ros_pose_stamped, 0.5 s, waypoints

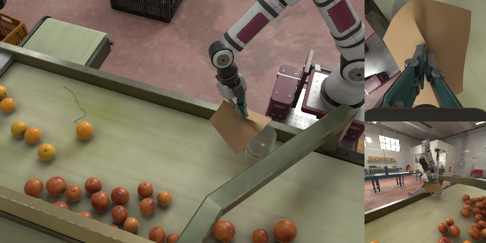R 507 -330 206, 11 40 -91, 79 -59 -16, 1. Camera 1336 -220 1341, -52 -21 -83, -35 93 -1
pose: {position: {x: 0.5068, y: -0.3299, z: 0.2064}, orientation: {x: -0.879, y: -0.426, z: -0.141, w: 0.159}}
gripper: {position: 0.0015}

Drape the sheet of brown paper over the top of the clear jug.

pose: {position: {x: 0.5318, y: -0.2551, z: 0.1850}, orientation: {x: -0.878, y: -0.427, z: -0.143, w: 0.160}}
gripper: {position: 0.0000}
